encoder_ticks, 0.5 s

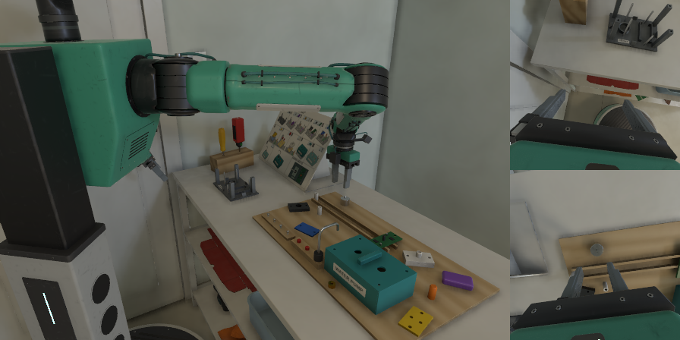R joints 80 86 -106 90 -91 65 -126, 451 -638 98, -2 0 -100, -75 -66 1, 46. L joints 14 23 -43 124 27 -84 3, 450 35 96, 33 -41 -85, -78 -62 0, 110. Torso joints 706. Base. Camera -644 -571 610, 90 19 -40, 20 -98 -3
2959,3021,840,3078,1012,2785,615,46,2208,2310,1563,3464,2360,1087,2084,110,706,0,0,2048

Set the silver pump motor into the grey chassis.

2990,2994,751,3009,1050,2719,588,46,2208,2310,1564,3464,2361,1087,2084,110,705,0,0,2048
